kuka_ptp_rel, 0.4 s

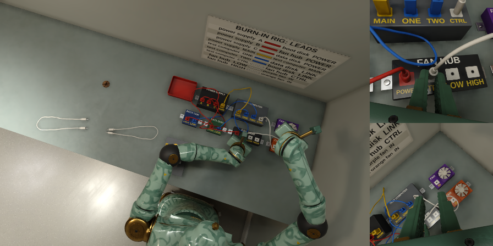R joints 147 21 -101 65 -133 123 -155, 647 -211 357, 49 -29 -82, -51 -86 0, 20. L joints 120 -1 -112 83 82 -65 99, 632 -99 47, 64 -21 -74, -31 -95 0, 11. Torso joints 193. Base. Camera 382 144 1272, 18 5 -98, 31 -95 1

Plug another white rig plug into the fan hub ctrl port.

R: PTP_REL {A1 -0.02, A2 -0.02, A3 -0.01, A4 -0.06, A5 0.00, A6 -0.02, A7 -0.03}
L: PTP_REL {A1 -0.27, A2 -0.05, A3 -0.10, A4 -0.17, A5 -0.27, A6 0.14, A7 -0.01}
L: GRIP(0.0)
